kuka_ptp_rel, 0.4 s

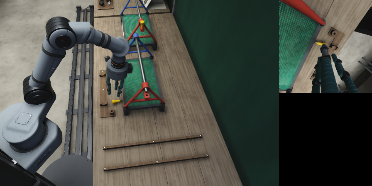R joints -20 56 29 101 -19 71 13, 471 -131 106, -13 11 -99, -93 -36 8, 41. Torso joints 704. Base. Camera 7 -566 944, 51 31 -81, 53 -85 1

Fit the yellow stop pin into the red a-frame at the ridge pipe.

PTP_REL {A1 -0.21, A2 0.39, A3 0.33, A4 0.52, A5 0.31, A6 -1.02, A7 0.16}
